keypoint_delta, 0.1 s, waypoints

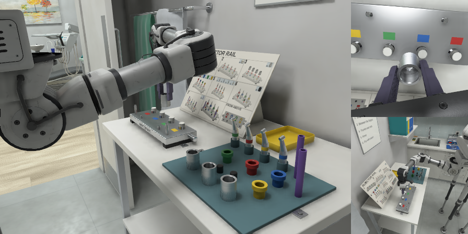R -49 254 1001, 0 100 -1, -73 0 68, 34. Base. Camera 370, -1 32 95, 100 5 0

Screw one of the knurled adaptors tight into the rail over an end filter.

R471498547497500512502500486 B500500500
